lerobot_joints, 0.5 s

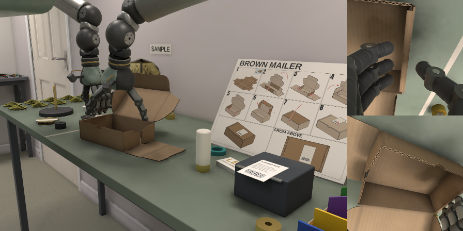R joints 72 39 -108 134 -60 -39 56, 318 -79 116, 15 25 -96, -48 87 15, 126, tips 0 -83 140, 23 82 142, 0 82 141, -23 82 141. L joints 85 27 -117 116 -61 -17 82, 385 98 95, 0 -6 -100, 5 100 -6, 27, tips 0 22 145, 23 -22 147, 0 -22 147, -23 -21 147. Torso joints 873. Base. Camera -326 -729 322, 80 56 -23, 57 -82 0
{"right_j1.pos": 71.9, "right_j2.pos": 39.1, "right_j3.pos": -108.0, "right_j4.pos": 134.0, "right_j5.pos": -60.3, "right_j6.pos": -39.1, "right_j7.pos": 56.1, "right_grip.pos": 100, "right_thumb_x.pos": 0.0, "right_thumb_y.pos": -82.8, "right_thumb_z.pos": 140.5, "right_index_x.pos": 23.0, "right_index_y.pos": 82.0, "right_index_z.pos": 141.5, "right_middle_x.pos": 0.0, "right_middle_y.pos": 82.3, "right_middle_z.pos": 141.3, "right_ring_x.pos": -23.0, "right_ring_y.pos": 82.4, "right_ring_z.pos": 141.4, "left_j1.pos": 85.2, "left_j2.pos": 27.2, "left_j3.pos": -117.4, "left_j4.pos": 116.0, "left_j5.pos": -61.3, "left_j6.pos": -16.5, "left_j7.pos": 82.5, "left_grip.pos": 21, "left_thumb_x.pos": 0.0, "left_thumb_y.pos": 22.3, "left_thumb_z.pos": 144.5, "left_index_x.pos": 23.0, "left_index_y.pos": -22.0, "left_index_z.pos": 147.4, "left_middle_x.pos": 0.0, "left_middle_y.pos": -21.9, "left_middle_z.pos": 147.1, "left_ring_x.pos": -23.0, "left_ring_y.pos": -21.3, "left_ring_z.pos": 147.0, "t1.pos": 873.3, "forward.pos": 0.0, "left.pos": 0.0, "turn_left.pos": 0.0}

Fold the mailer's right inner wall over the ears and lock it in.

{"right_j1.pos": 80.7, "right_j2.pos": 43.0, "right_j3.pos": -113.1, "right_j4.pos": 130.7, "right_j5.pos": -72.5, "right_j6.pos": -25.7, "right_j7.pos": 84.4, "right_grip.pos": 100, "right_thumb_x.pos": 0.0, "right_thumb_y.pos": -85.2, "right_thumb_z.pos": 139.2, "right_index_x.pos": 23.0, "right_index_y.pos": 83.5, "right_index_z.pos": 140.7, "right_middle_x.pos": 0.0, "right_middle_y.pos": 83.6, "right_middle_z.pos": 140.4, "right_ring_x.pos": -23.0, "right_ring_y.pos": 83.7, "right_ring_z.pos": 140.5, "left_j1.pos": 81.0, "left_j2.pos": 22.2, "left_j3.pos": -119.7, "left_j4.pos": 110.1, "left_j5.pos": -60.8, "left_j6.pos": -19.3, "left_j7.pos": 82.6, "left_grip.pos": 21, "left_thumb_x.pos": 0.0, "left_thumb_y.pos": 22.7, "left_thumb_z.pos": 144.7, "left_index_x.pos": 23.0, "left_index_y.pos": -21.5, "left_index_z.pos": 147.1, "left_middle_x.pos": 0.0, "left_middle_y.pos": -21.8, "left_middle_z.pos": 146.9, "left_ring_x.pos": -23.0, "left_ring_y.pos": -21.1, "left_ring_z.pos": 146.8, "t1.pos": 873.2, "forward.pos": 0.0, "left.pos": 0.1, "turn_left.pos": 0.0}
